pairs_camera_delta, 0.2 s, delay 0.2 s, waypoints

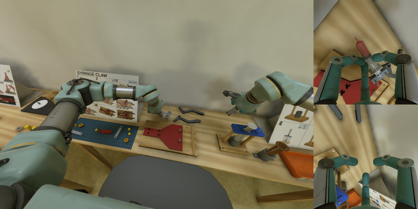R 409 24 556, 16 34 93, 83 -55 6, 40, tips 0 -28 133, 24 14 132, -24 14 132. L 8 51 681, 17 43 89, 42 -85 33, 13, tips 0 25 133, 7 -7 132, -6 -7 133. Base. Camera 581, 0 -71 -71

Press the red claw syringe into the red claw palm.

R: position x=+0 y=+0 z=+1 rotation rx=+0.0 ry=+0.0 rz=+0.0 grip=-1 thumb thumb_x=+0 thumb_y=-1 thumb_z=+0 index index_x=-1 index_y=+0 index_z=+0 middle middle_x=+0 middle_y=+0 middle_z=+0 | L: position x=-11 y=+29 z=-39 rotation rx=-0.6 ry=-5.3 rz=-5.3 grip=-13 thumb thumb_x=+0 thumb_y=-8 thumb_z=-4 index index_x=-4 index_y=+7 index_z=-5 middle middle_x=+4 middle_y=+7 middle_z=-5 | base forward=+0 left=+0 turn_left=+0.0
